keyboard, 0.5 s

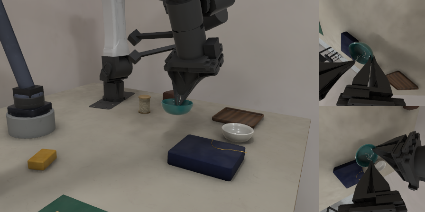R 49 155 614, 26 91 33, 40 -41 82, 0. L 48 190 653, 14 88 -44, 21 41 89, 4. Camera 267, 1 30 95, 100 -3 0

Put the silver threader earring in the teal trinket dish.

R> a8 f22 s4 k1 j2 x1 L> x4
